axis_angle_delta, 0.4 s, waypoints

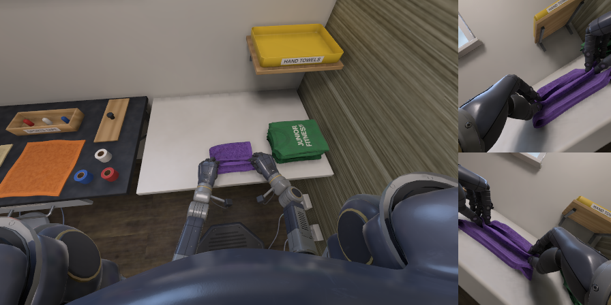R 431 -149 832, 63 31 -72, 69 21 69, 0, tips 16 38 124, 23 52 126, 3 50 126, -13 48 121, -28 50 109. L 429 16 833, 66 -23 -71, -71 12 -70, 0, tips 17 -39 124, 24 -54 127, 5 -53 127, -13 -48 122, -28 -50 109. Base. Head -6 60. Camera 97 -7 1511, 50 -5 -87, -11 -99 0

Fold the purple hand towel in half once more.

right position: -0.2 0.0 0.5; rotation: 0.87 0.20 0.44 0.1; gripper: 3.7; thumb: -0.1 -1.9 0.1; index: -0.4 2.3 -0.1; middle: 0.2 2.5 -0.1; ring: 0.1 2.0 0.0; little: 0.0 2.2 0.0
left position: -0.1 0.0 0.5; rotation: -0.43 0.89 -0.13 0.1; gripper: 3.7; thumb: -0.3 2.0 0.0; index: -0.4 -1.9 -0.3; middle: 0.0 -2.1 -0.3; ring: 0.0 -2.1 -0.1; little: -0.1 -2.0 0.0
base: 0.0 0.0 0.0
